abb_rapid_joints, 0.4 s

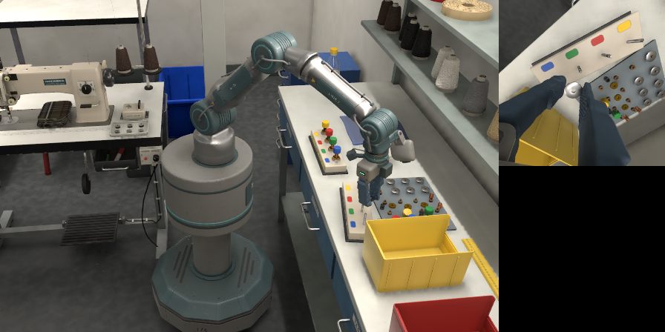R joints 36 36 76 8 67 1, 568 -348 109, 8 10 -99, 64 76 13, 28. Torso joints 14. Camera 357 -1580 1025, -10 82 -56, 99 12 0
MoveAbsJ [35.8,36.5,75.8,8.2,67.4,1.0], vmax, fine, tool0;
g_MoveTo 27.8;
Set_torso [14.0];

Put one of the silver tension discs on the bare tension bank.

MoveAbsJ [39.0,38.1,73.8,8.1,67.8,0.5], vmax, fine, tool0;
g_MoveTo 23.4;
